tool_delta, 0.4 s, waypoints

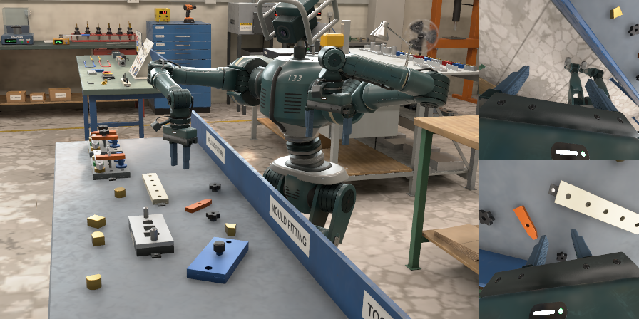R -181 543 1847, 0 100 0, -75 0 66, 45. L 241 381 1575, 0 100 0, -71 0 70, 110. Base. Camera 666, 0 27 96, 100 -2 0

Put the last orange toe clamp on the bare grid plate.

R504410524501501489500 L500500500500500500500 B500500500
